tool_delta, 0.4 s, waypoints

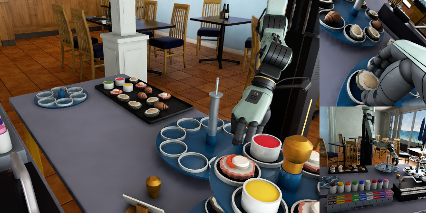R 258 424 647, 0 100 0, -68 0 -73, 45, tips 19 24 148, 31 89 150, 8 86 150, -14 51 67. Base. Camera 517, 1 43 90, 100 -1 0

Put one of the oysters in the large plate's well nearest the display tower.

R500503506499500500485t501512498i499495499m500496499r500500500 B500500500
